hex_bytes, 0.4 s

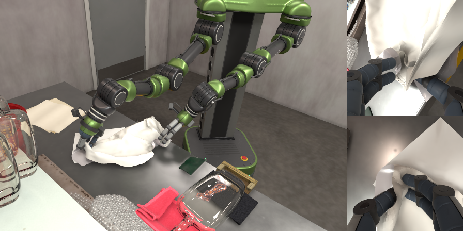R -271 605 692, -33 93 18, 40 -3 92, 0, tips 0 -4 146, 12 5 148, -12 4 147. L 7 618 772, -66 56 -51, 5 71 71, 22, tips 0 18 144, 12 -21 146, -12 -21 146. Camera 1403, 4 55 84, 100 -7 0

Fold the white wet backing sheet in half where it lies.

86779380E8187FD809FFF800800800800800800800800800800800800800800800BA8800823806800800800800800800
